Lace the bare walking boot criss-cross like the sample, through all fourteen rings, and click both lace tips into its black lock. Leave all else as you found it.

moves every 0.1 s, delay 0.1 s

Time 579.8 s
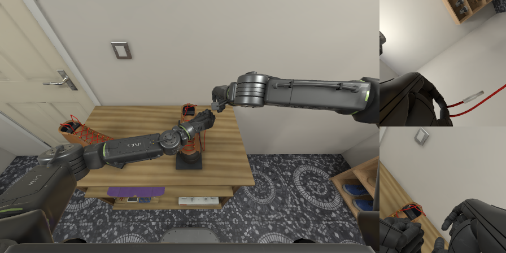C550 R527589347495598520475480595006t515526590i515553592m505536562r492533556l482533550e605542289 L519600351522510597404518520000t515468591i516457592m506462554r492465548l482466544e416591292 E500550

R512506492512485490500 L500499499477497504500
R511506492512484490500 L500499499477497504500
R511506492512484490500 L500499500477497504500
R511506492512484490500 L500499500477497504500e507458517
R512506492512484490500 L500499501477497504500
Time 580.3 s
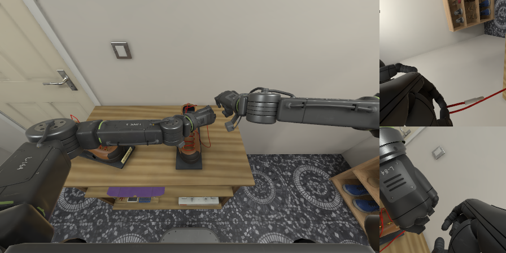C550 R533592345504592538449469581006t515526590i515553592m505536562r492533556l482533550e612545283 L519601351516544588402516510000t515468591i516457592m506462554r492465548l482466544e416575301 E500550

R512506492512484490500 L500499501477497504500
R512506493513484490500e514503481 L500499501477497504500
R512506493513485490500e513504481 L500499500477497504500
R512507492512485489500 L500499501477497504500
R511507492512485489500 L500500501477497504500
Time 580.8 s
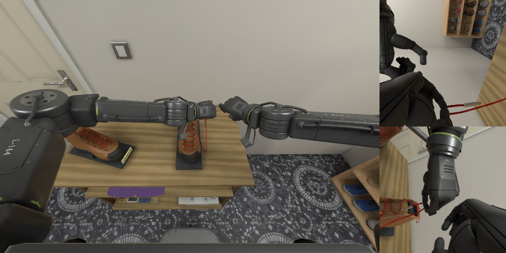C550 R538595343507582556427466559006t515526590i515553592m505536562r492533556l482533550e618548274 L519602351508572569401511500000t515468591i516457592m506462554r492465548l482466544e421557307 E500550

R509507492512486489500 L500499501478497504500
R505508493513487489500 L500499501478497504500
R499510494514490488500 L500500501477496504500
R493511496515493487500 L499500502477496504500
R488512496516495486500 L499500502477497504500
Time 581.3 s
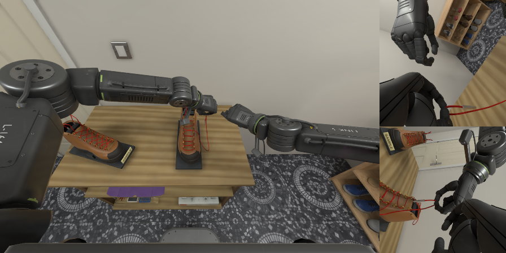C550 R541598341508568573411471536006t515526590i515553592m505536562r492533556l482533550e622551267 L519603351500592540400503492000t515468591i516457592m506462554r492465548l482466544e428543309 E500550

R485512496517496486500 L500500501477497503500
R484513496517496486500 L500501501477497503500
R485512496517497486500 L500502500478497503500
R485513496517497486500e485515520 L500502501478497504500
R485513496517497486500e485513520 L500502501478497504500
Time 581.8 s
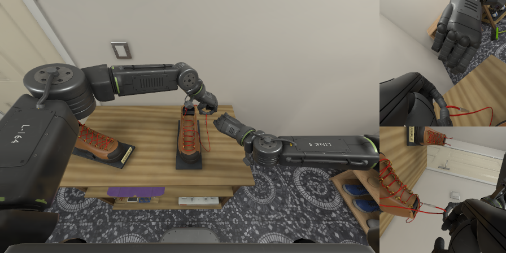C550 R535603340516544588404484525006t515526590i515553592m505536562r492533556l482533550e618558274 L519603352493600506401493488000t515468591i516457592m506462554r492465548l482466544e435546310 E500550

R484512497516497486500 L500501501479497504500
R484511499515497488500 L500502501481497503500
R481510502512498490500 L499501500485498502500
R478508506508498493500 L499501500489499502500
R476505509505499496500 L499500499493499501500
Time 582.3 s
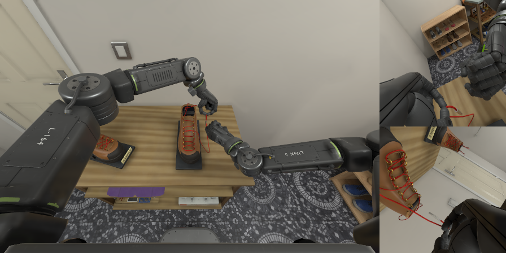C550 R528608340518520596402498519006t515526590i515553592m505536562r492533556l482533550e611565282 L520605352488596476402485488000t515468591i516457592m506462554r492465548l482466544e446551312 E500550

R477503511
R480502509501500499500
R485500507
R491499503
R496499501
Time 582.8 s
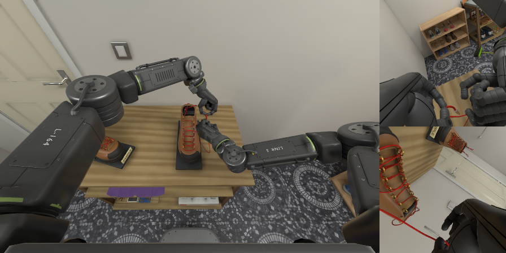C550 R520609345518517597402500518006t515526590i515553592m505536562r492533556l482533550e603568290 L520605351487595472402483488000t515468591i516457592m506462554r492465548l482466544e449553312 E500550

hold
hold
hold
hold
L498499499
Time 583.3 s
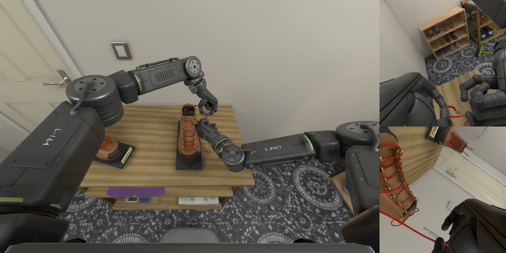C550 R519609345518517597402500518006t515526590i515553592m505536562r492533556l482533550e602569290 L520605352487595472402483488000t515468591i516457592m506462554r492465548l482466544e449553312 E500550

hold
hold
hold
hold
hold
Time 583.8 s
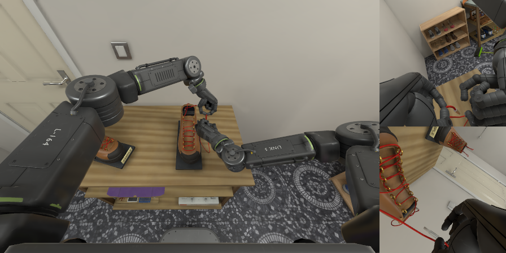C550 R520609345518517597402500518006t515526590i515553592m505536562r492533556l482533550e602569290 L519605352487595472402483488000t515468591i516457592m506462554r492465548l482466544e449553312 E500550

hold
R499500502500500498500
R500501505500500495500e496494505
R500502509501500493500e494493507
R500503510501500492500e494493507
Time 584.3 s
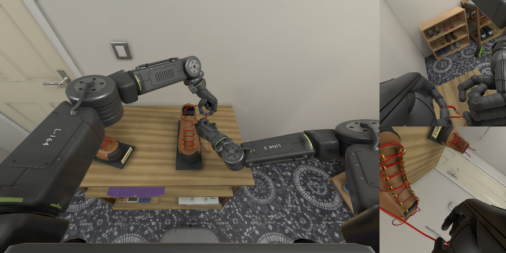C550 R520610347518516597402503518006t515526590i515553592m505536562r492533556l482533550e601568291 L519605352487595472402483488000t515468591i516457592m506462554r492465548l482466544e449552312 E500550

R500502509501500493500e495493506
R500501506500500495500e496495504
R500500502500500497500
hold
hold
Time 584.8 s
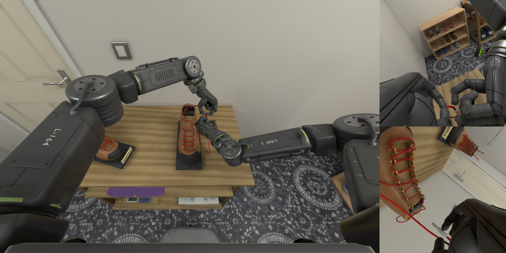C550 R520611350520514597402511518006t515526590i515553592m505536562r492533556l482533550e599565293 L520605352487595472402483488000t515468591i516457592m506462554r492465548l482466544e449552312 E500550

hold
R498499499499500504500
R497498499498501508500
R497497498497501509500
R498498498497500508500 L499499498
R498498498
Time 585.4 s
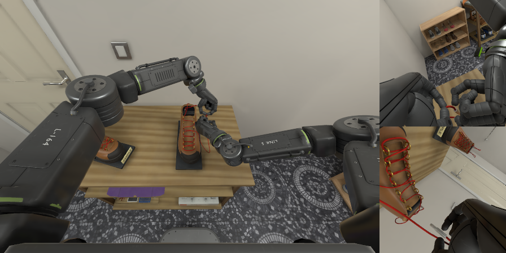C550 R520610350519517597402505519006t515526590i515553592m505536562r492533556l482533550e600567292 L520605352487595472402483488000t515468591i516457592m506462554r492465548l482466544e449553312 E500550

R499499499
R499499499500500501500
hold
hold
Rt500502500i500497500
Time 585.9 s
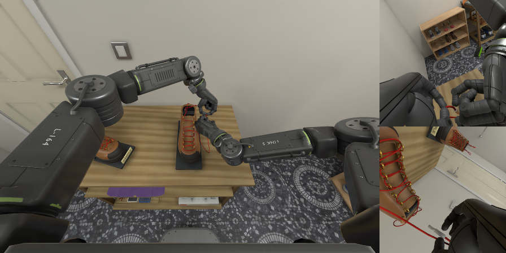C550 R519610350518520596402500518006t515526590i515553592m505536562r492533556l482533550e601567292 L519605352487595472402483488000t515468591i516457592m506462554r492465548l482466544e449552312 E500550

Rt500504500i501495500
hold
Rt500503500i501495500
Rt500502500i500495500
Rt500503500i500495500
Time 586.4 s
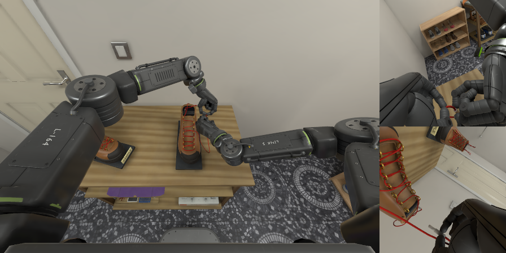C550 R519610350518520596402500518000t515530590i516547592m505536562r492533556l482533550e601567292 L519605352487595472402483488000t515468591i516457592m506462554r492465548l482466544e449552312 E500550

Rt500501500i500497500
Rt500501498i500498498r500500499
Rt501503497i501496497m500500498r500500497l500500498
Ri501497497m500500497
Rt501504498i501496498l500500498
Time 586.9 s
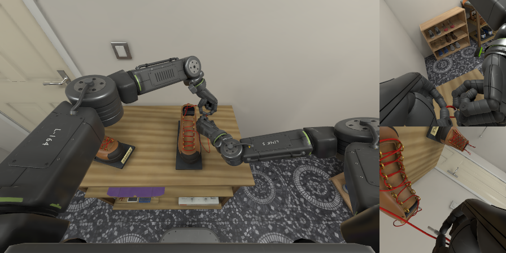C550 R519610350518520596402500518000t515531590i516545591m505536561r492533554l482533549e601567292 L519605352487595472402483488000t515468591i516457592m506462554r492465548l482466544e449552312 E500550

Rt500504499m500500497r500500498l500500498
Rr500500498
Rm500500497r500500498l501500498
Rr500500498
Lt500497498i500502497m500500502r500500501l500500501
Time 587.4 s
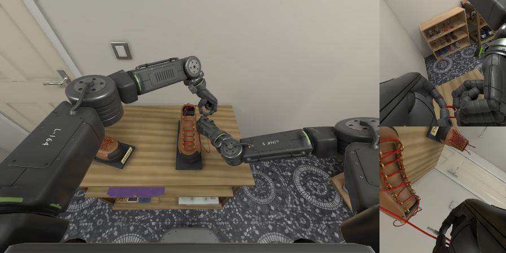C550 R519610350518520596402500518000t515531590i516545591m505537557r492533551l482533546e601567292 L519605352487595472402483488000t515468591i516457592m506462554r492465548l482466544e449552312 E500550

Rm500501498r500501498l500501498 Lt500502499i499495499m500503504r500502503
Lt500506500i499491500m500502506r500501504l501501505
Li499491500m500500506l500501503
Lr500500502
Lm500500502r500500502l500500501
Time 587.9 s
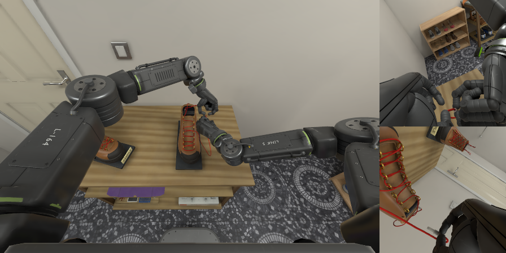C550 R519610350518520596402500518000t515531590i516545591m505538554r492534549l482534544e601567292 L519605352487595472402483488004t515473590i515448591m506464561r492466552l482467548e449552312 E500550

Rr500501499 Lm500500501
Lr500500502l500500501
Ll500500501
hold
Lr500500501l501501501
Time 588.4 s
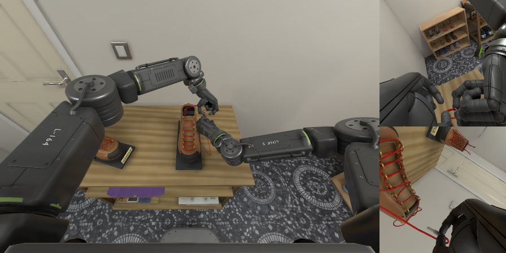C550 R519610350518520596402500518000t515531590i516545591m505538554r492535548l482534544e601567292 L519605352487595472402483488006t514474591i515447591m506464562r492466555l482467549e449552312 E500550

hold
hold
hold
hold
hold
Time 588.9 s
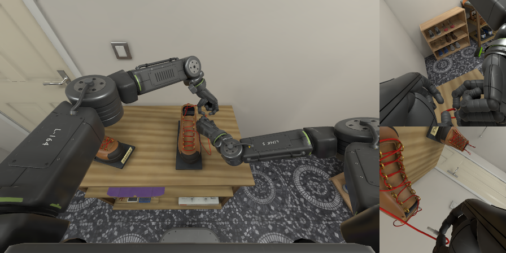C550 R519610350518520596402500518000t515531590i516545591m505538554r492535548l482534544e601567292 L519605352487595472402483488006t514474591i515447591m506464562r492466555l482468550e449552312 E500550

hold
hold
hold
hold
hold
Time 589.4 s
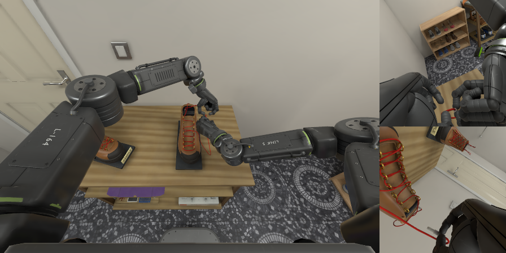C550 R519610350518520596402500518000t515531590i516545591m505538554r492535548l482534544e601567292 L519605352487595472402483488006t514474591i515447591m506464562r492466555l482468550e449552312 E500550

hold
R500500500499501503500 L496495500
R500501501497503506500 L492492502501500500500
R500502503495504510500 L488489504503498501500
R500503504493504513500 L485491505505496501500
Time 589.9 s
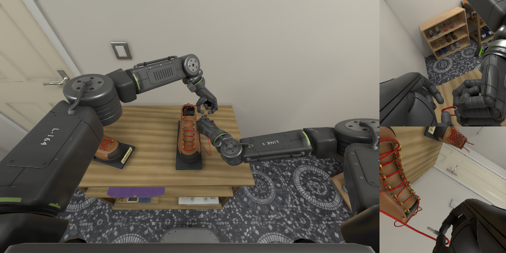C550 R520611350519523595402496520000t515531590i516545591m505538554r492535548l482534544e601568291 L518603352487595473402483488006t514474591i515447591m506464562r492466555l482468550e448552312 E500550

R501503504492505515500 L481495505509494502500
R502503505492505515500e501505498 L479501504512491503500e473486497
R502503505492506515500e500505499 L478506503515489504500
R501504505492505516500e500506498 L477509502517487504500
R501504505492505516500e500507497 L477510501518487503500
